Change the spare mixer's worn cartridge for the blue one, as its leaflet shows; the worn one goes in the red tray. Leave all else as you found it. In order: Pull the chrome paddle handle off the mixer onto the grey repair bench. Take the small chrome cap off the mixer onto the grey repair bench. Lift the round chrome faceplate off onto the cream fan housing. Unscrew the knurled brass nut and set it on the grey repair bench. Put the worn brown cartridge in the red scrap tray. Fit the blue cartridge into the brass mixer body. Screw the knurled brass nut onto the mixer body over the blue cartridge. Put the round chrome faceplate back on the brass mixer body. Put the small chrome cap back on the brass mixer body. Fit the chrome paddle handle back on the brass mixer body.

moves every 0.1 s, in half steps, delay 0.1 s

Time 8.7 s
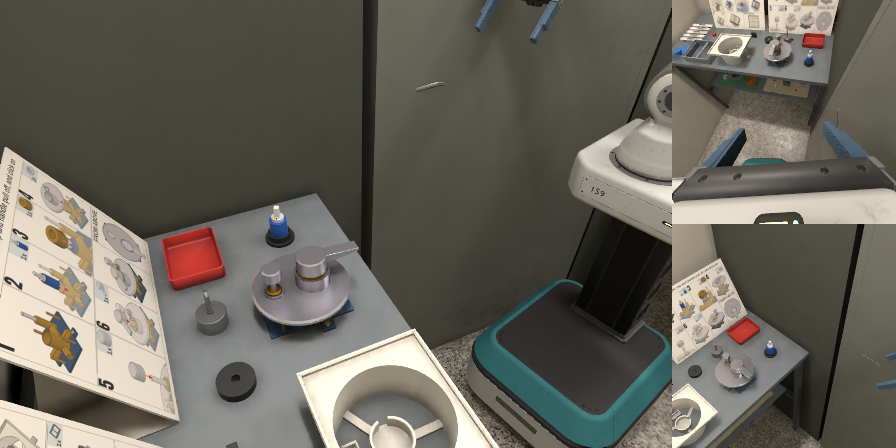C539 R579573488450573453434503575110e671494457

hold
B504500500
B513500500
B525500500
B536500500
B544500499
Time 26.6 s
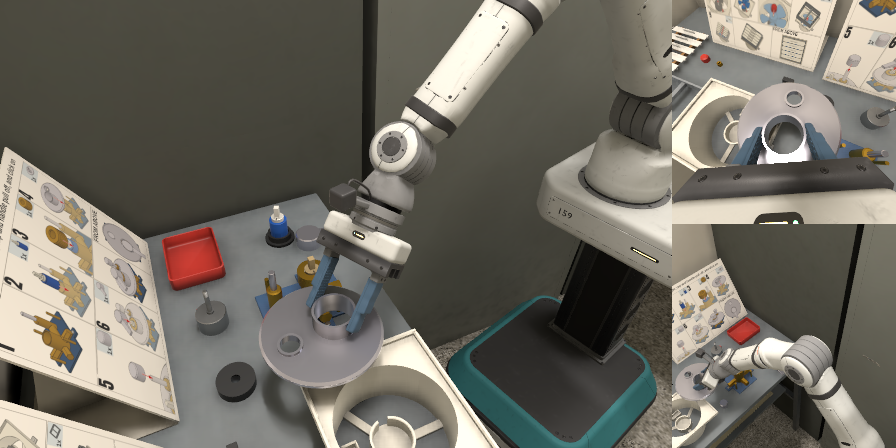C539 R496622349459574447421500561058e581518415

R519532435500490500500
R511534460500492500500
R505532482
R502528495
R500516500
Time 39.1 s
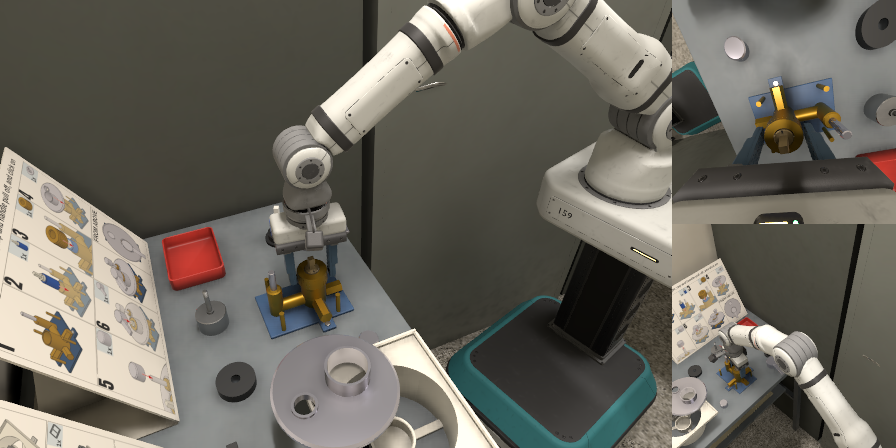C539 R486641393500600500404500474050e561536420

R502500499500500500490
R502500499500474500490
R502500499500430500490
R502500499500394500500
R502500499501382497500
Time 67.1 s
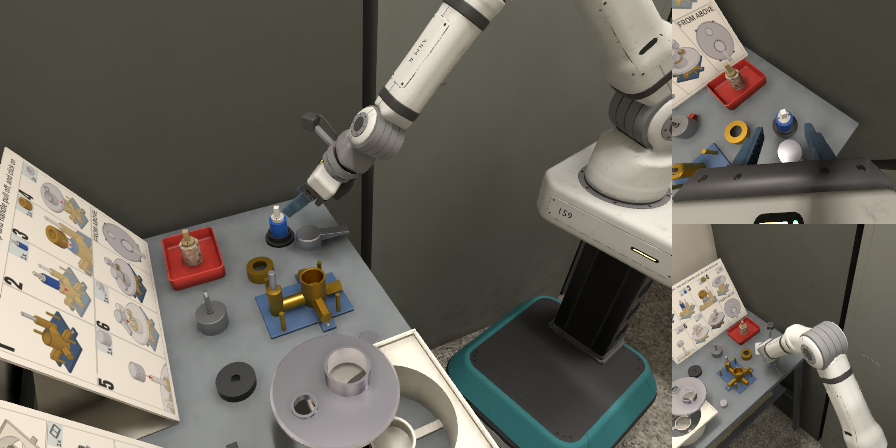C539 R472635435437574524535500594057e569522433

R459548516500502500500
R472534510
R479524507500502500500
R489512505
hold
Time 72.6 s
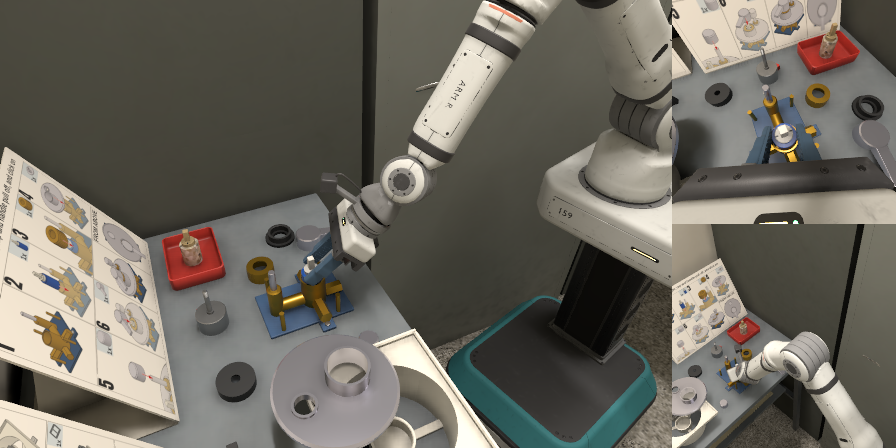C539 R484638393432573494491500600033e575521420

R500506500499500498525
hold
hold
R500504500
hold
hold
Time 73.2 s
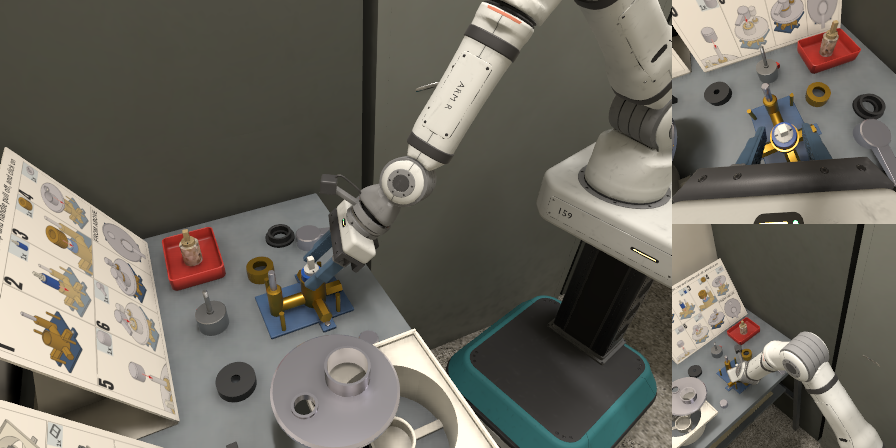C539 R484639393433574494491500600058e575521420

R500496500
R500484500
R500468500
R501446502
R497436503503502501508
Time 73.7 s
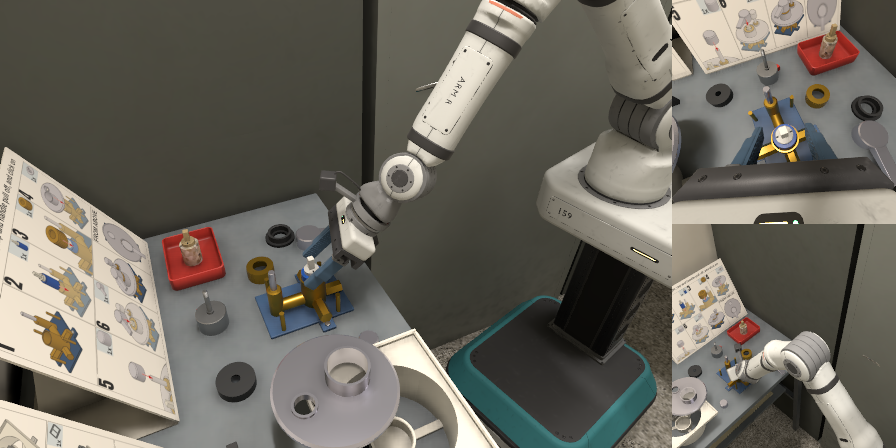C539 R484635393433574494491500600058e578518421

R477440517511512504500
R457456530520522506500
R444480541527530501500
R444496545525532493500
R446510546521534484500
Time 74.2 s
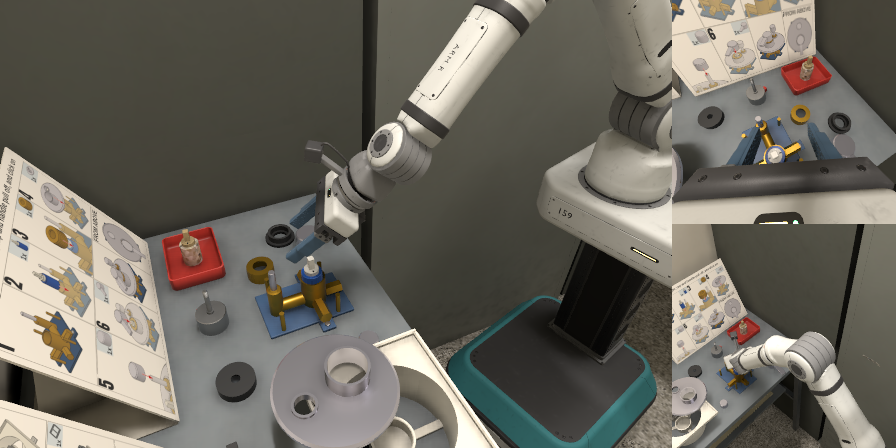C539 R475624399432572515507486599066e576520419

R450516544514532476500
R455526538507528471500
R462532532498524466500
R468540526493518464500
R473542519485514463500
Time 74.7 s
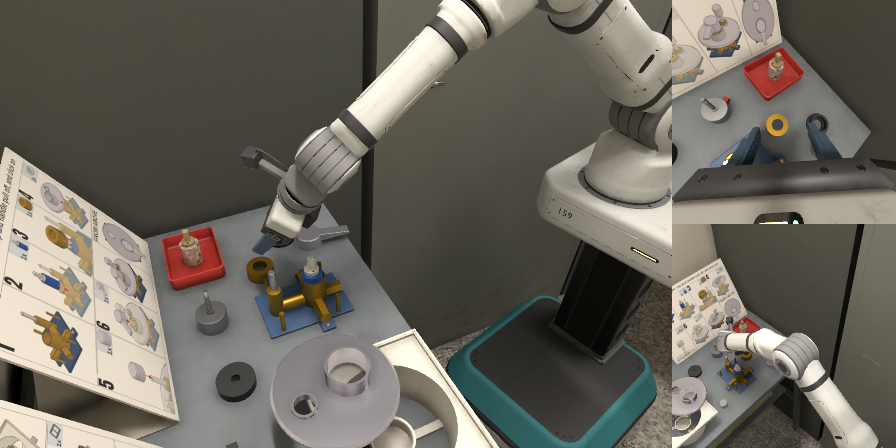C539 R464630408457584534526475593066e562535419

R482544513479508463500
R486544508474504466500
R493544503473498468500
R496544500471496469500
R501542497468494473500
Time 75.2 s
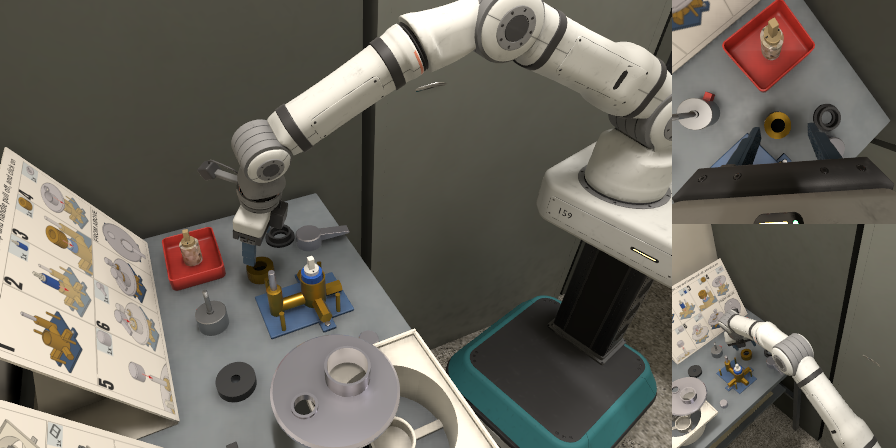C539 R460642410489598515522487597066e550551425

R502538495468492477500
R503522497478494486500
hold
hold
hold
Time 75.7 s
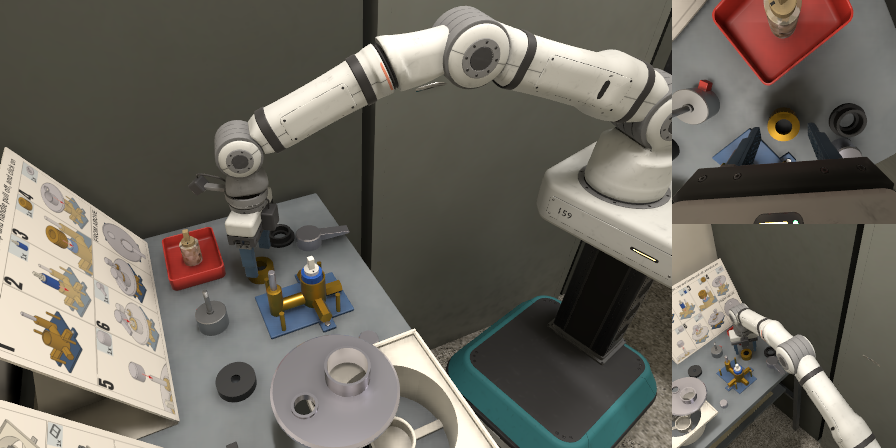C539 R460647410500600500517500598066e546558429

hold
R500522500
R502540499
R502546499
R500532500
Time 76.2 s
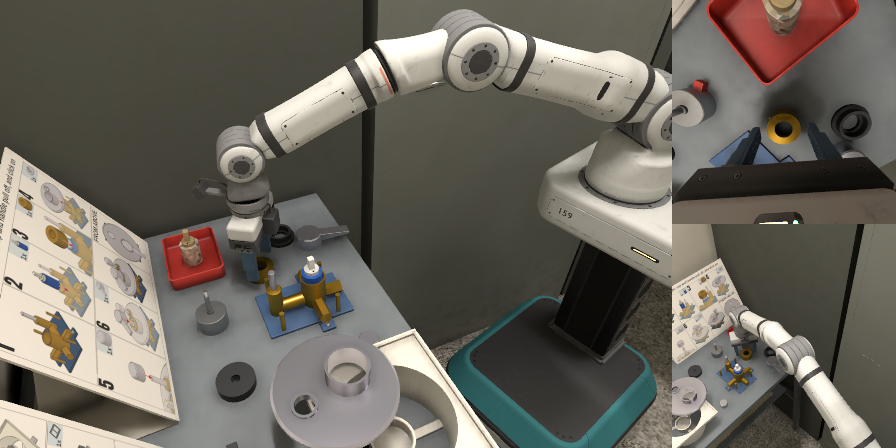C539 R460653409500600500517500598066e545561428

R500516500
hold
hold
R501498502500500500460
R501500502500500500460
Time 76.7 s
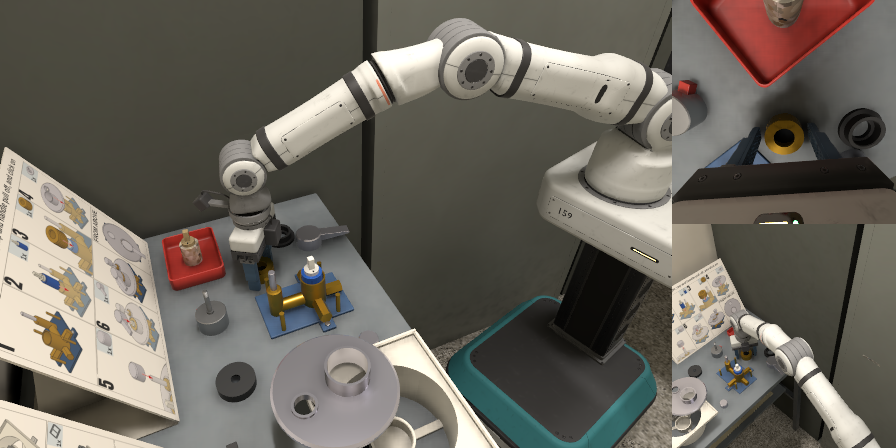C539 R460655410500600500517500598061e545562428

R500500500500500500460
R500500500500500500460
R500498500500500500460
R500498500500500500490
R500498500500500500490
R502500499500500500490
hold
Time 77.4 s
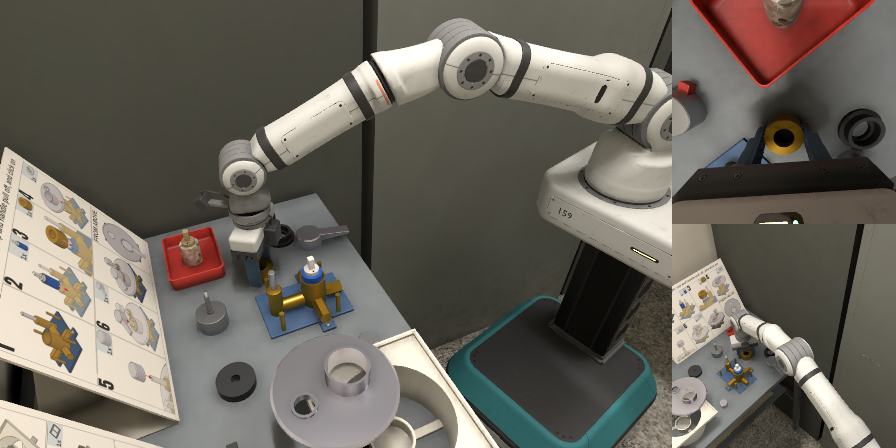C539 R460655410500600500517500598049e545563428

hold
hold
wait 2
R500488500
R500472500
R502442499500494500500
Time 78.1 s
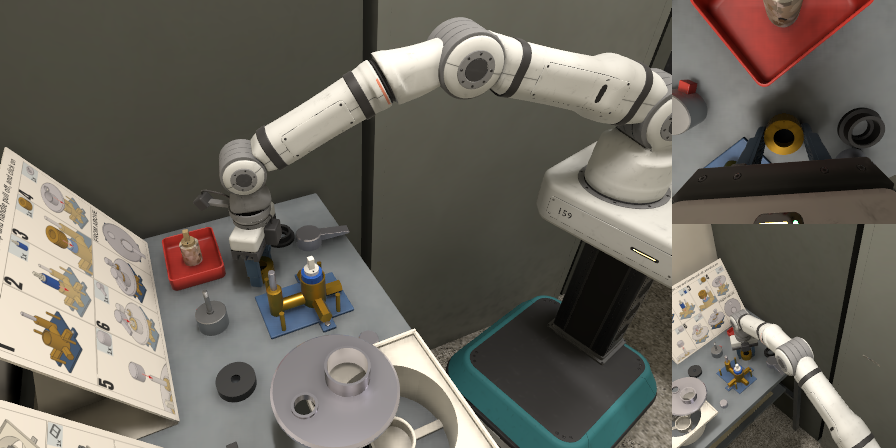C539 R460652409500600500517500598049e545561428

R507420497500488500500
R517402488500484500500
R529398481500484500500
R545404469500482500500
R559416460500482500500
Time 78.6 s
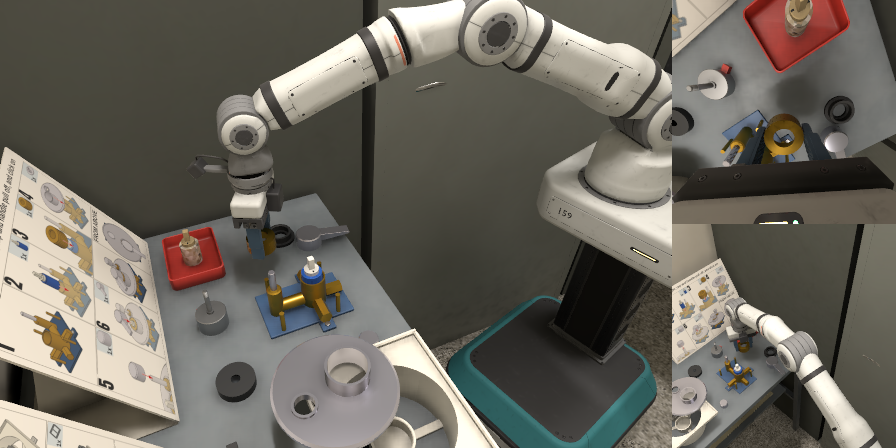C539 R467629405499600500503500600049e553546427

R574440449499482498500
R583466445499482498500
R577510448499482498500
R564542458500484500500
R537556475
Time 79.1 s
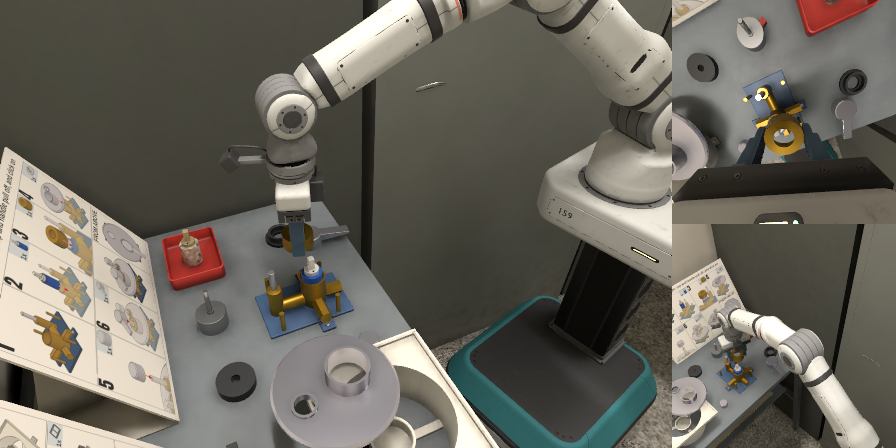C539 R484627394500600500490500599049e564531422

R514550492500496500500
R502538499
R501530502
R500514500500500500500
hold
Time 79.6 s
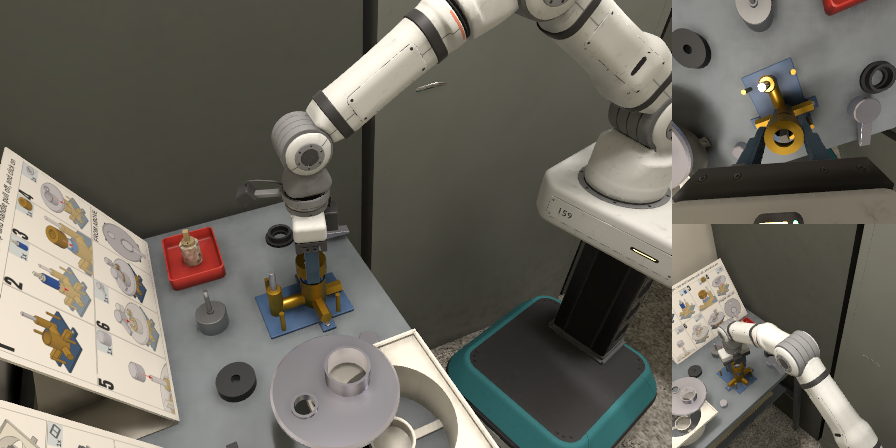C539 R486636393500600500488500599049e563533421

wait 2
R500502500
R501506502
R503512501
R503516501
R502520499
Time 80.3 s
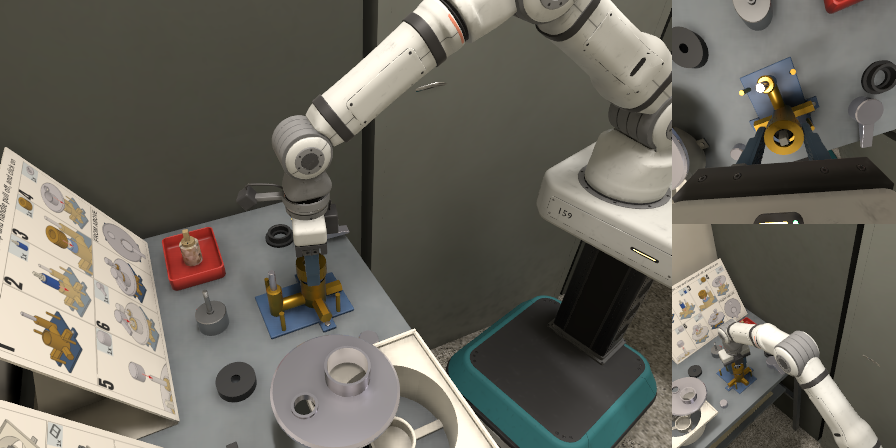C539 R486638393500600500488500599049e562534421

R500518500500508500500
R500512500500546500500
R500504500500588500500
R500504500500614500500
R500504500501620502500
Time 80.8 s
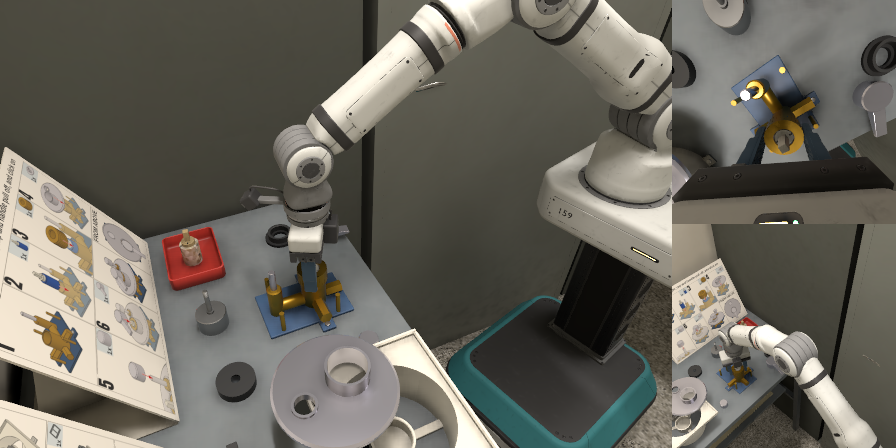C539 R486641393500600500526500596049e561535420

R500504500501620502500
R501504502501620502500
R501504502500620500500
R501504502500620500500
R501504502500620500500
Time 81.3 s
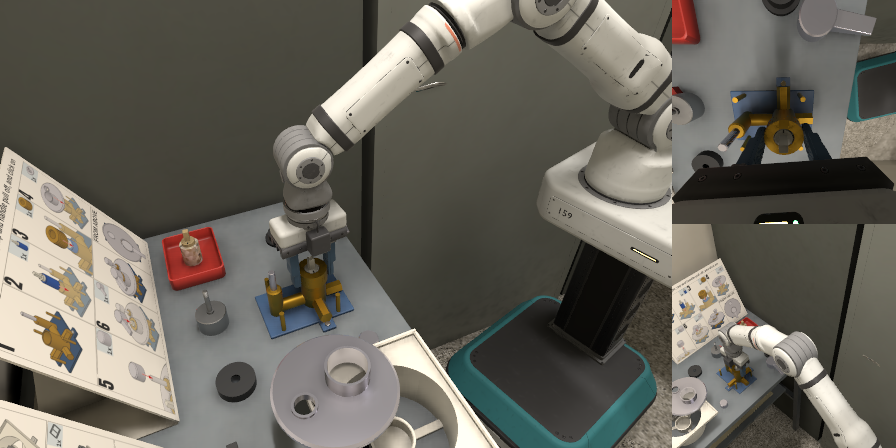C539 R486641392500600500598500517049e561536420

R501504502501620502500
R501504502501620502500
R503504501501620502500
R503504501501622502500
R503504501501622502500
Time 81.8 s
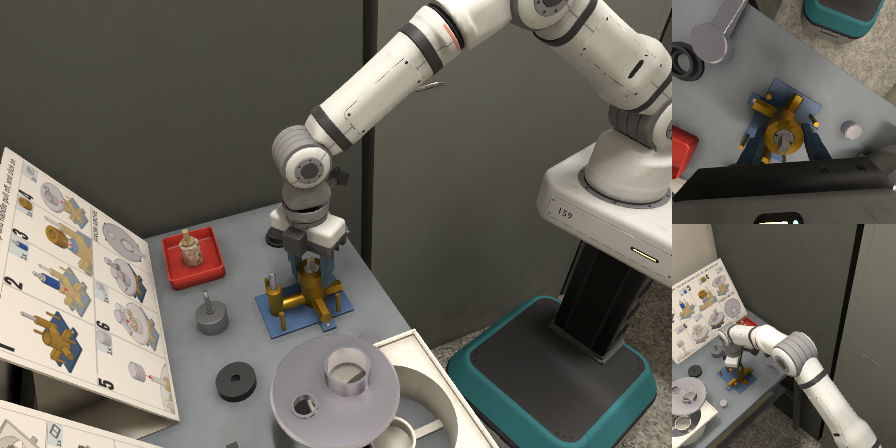C539 R486641392500600500573500432049e561536420

R503504501501620502500
R503504501501620502500
R504504500500620500500
R504504500500620500500
R504504500502620499500
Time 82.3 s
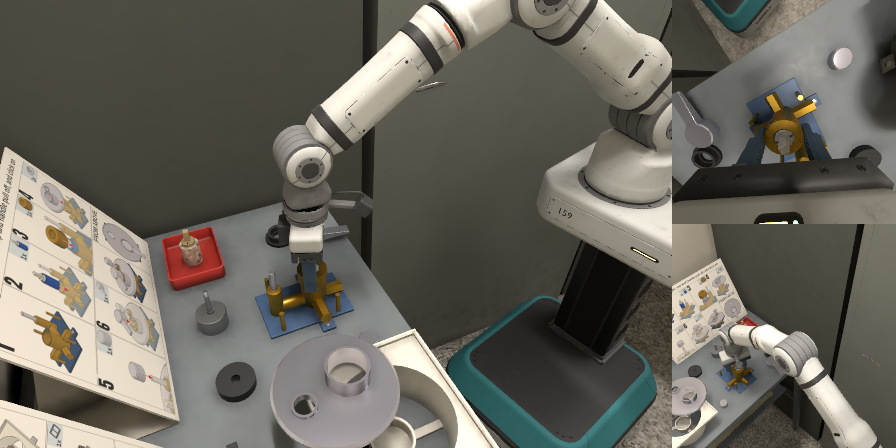C539 R486641393500600499469499405049e561535421

R504504500500620500500
R504504498500622500500
R504504498500622500500
R504504498500620500500
R504504498500620500500
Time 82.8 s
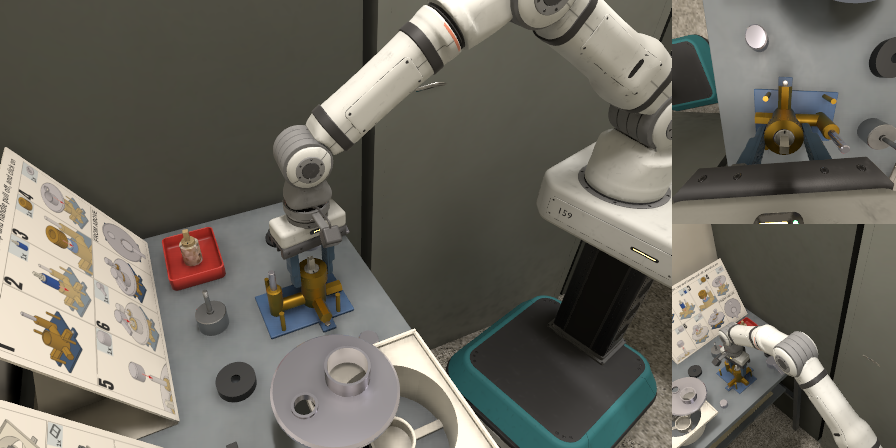C539 R486641393500600500403500478049e561535421

R504504498500620500500
R502504499500620500500
R502504499500620500500
R502504499501614502500
R502504499501576502500
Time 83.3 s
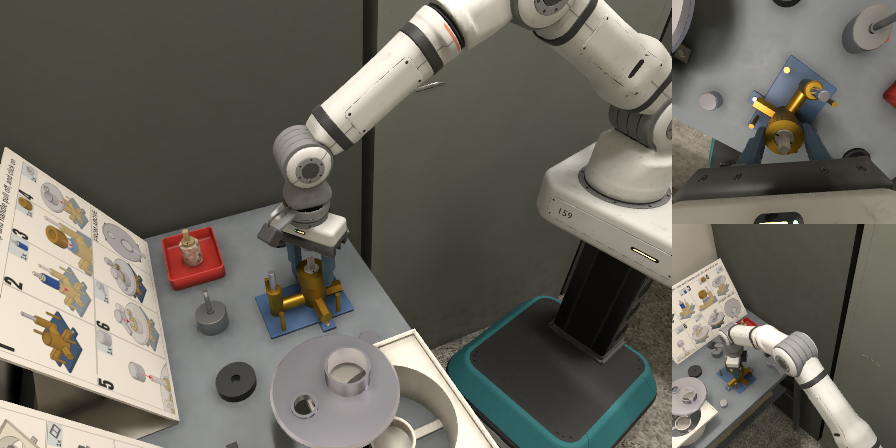C539 R486641393500600500423500564049e561535421

hold
hold
hold
R500504500500500500513
hold
hold
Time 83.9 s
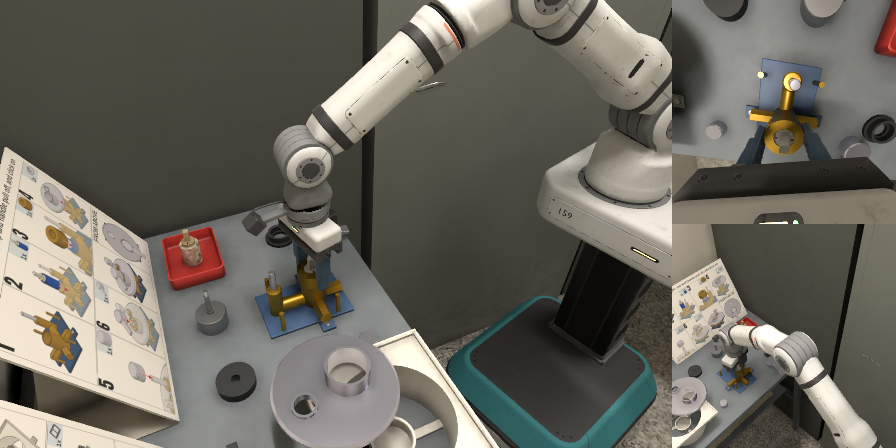C539 R486641393500600499440500580056e561535421

hold
hold
hold
R500500500500476500500
R500500500500432500500
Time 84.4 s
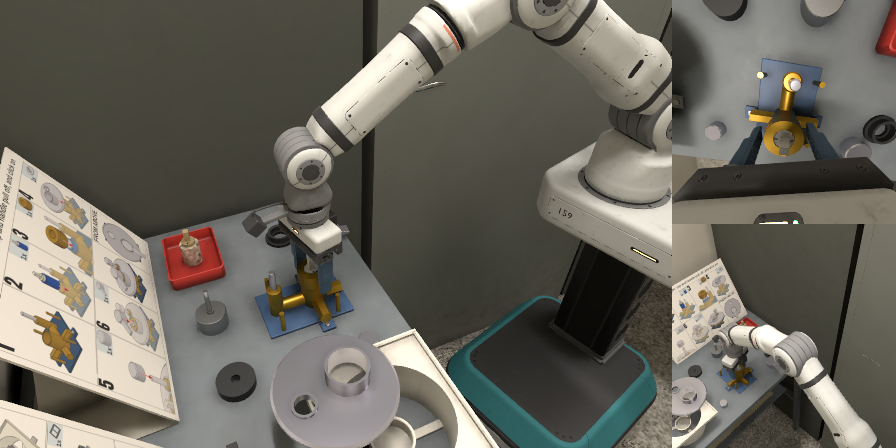C539 R486642393500600500432500573062e561536421

R502500499500398500500
R502498499500384500500
R500498500500382500500
R500500500500382500500
R500500500500382500500
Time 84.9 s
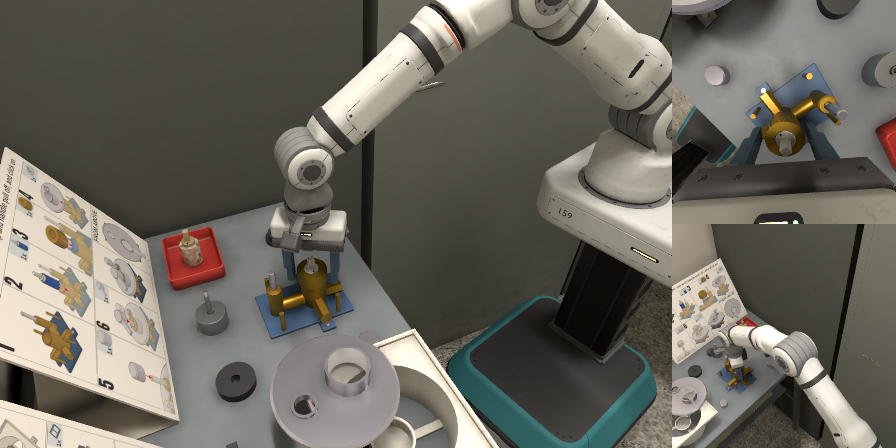C539 R486642393500600500402499482062e561535420

R500500500501382497500
R500498500501382497500
R500500500500382500500
R501500502500382500500
R501500502500382500500
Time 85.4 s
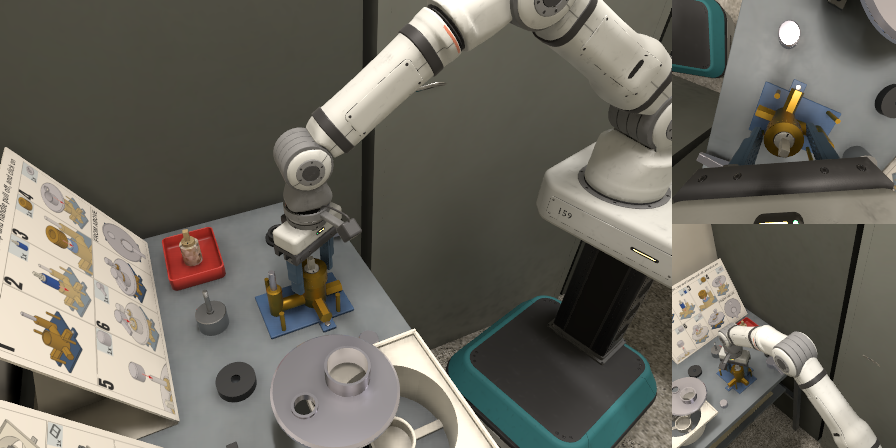C539 R486642393500600500454500411062e561536420

R500500500499382498500
R500500500499382498500
R500498500500382500500
R500500500500382500500
R500500500500382500500
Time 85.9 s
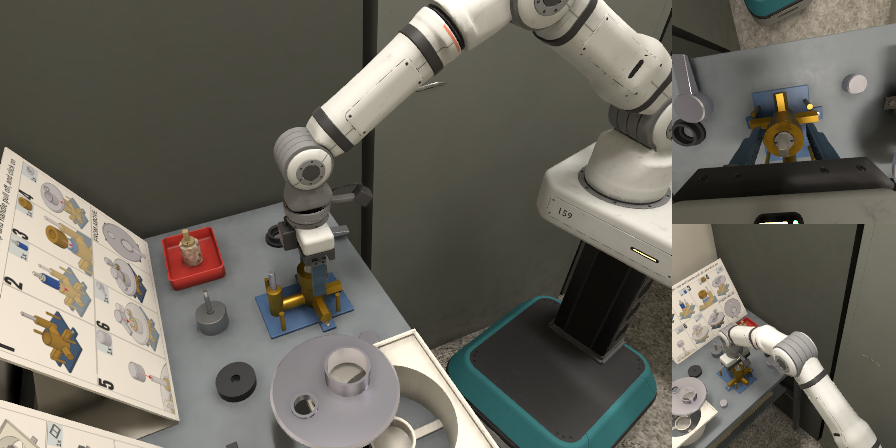C539 R486642393500600500552500415062e561536420

R500500500502382499500
R501498502500382500500
R502498499500382500500
R501500502499382498500
R500500500502382499500
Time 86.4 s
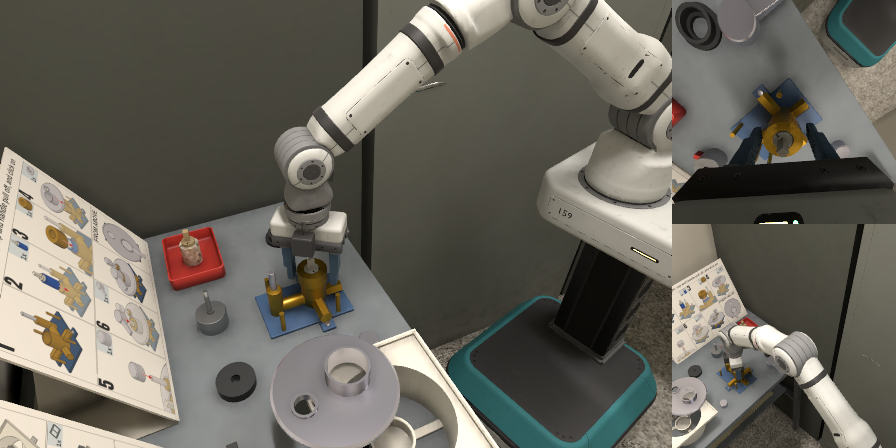C539 R486641393500600500600500500062e561536420

R500500500500406500500
R500498500500450500500
hold
R500500500500498500500
R502500499500500500460
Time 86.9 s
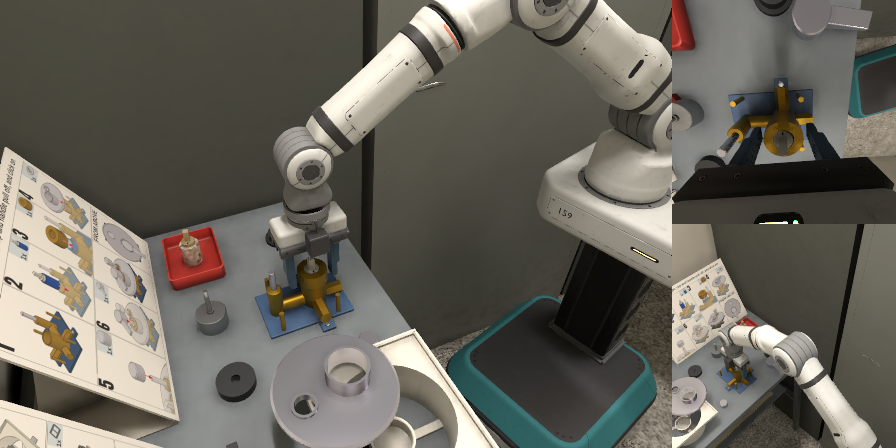C539 R486642393500600500591500541062e561536420

R500500500500500500460
R500500500500500500460
R500500500500500500460
R503500501500500500490
R503500501500500500490
R503500501500526500490
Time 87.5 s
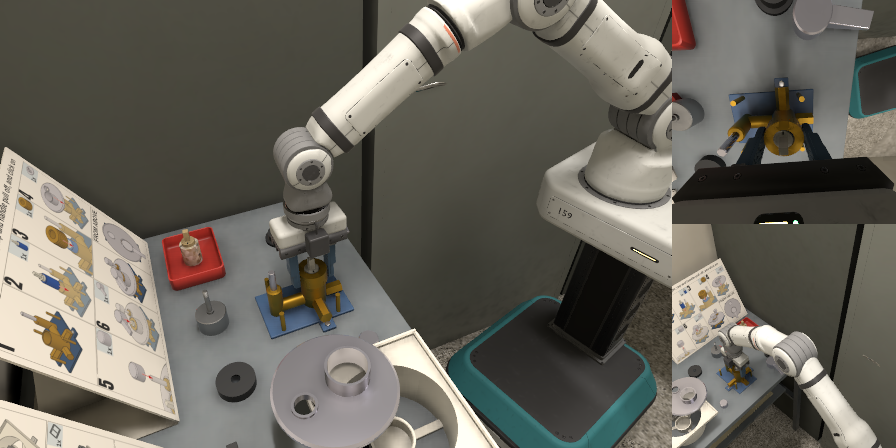C539 R486641392500600500591500542050e561536420

R503500501500568500500
R503500501500604500500
R503500501500618500500
R503500501500620500500
R503500501501620502500
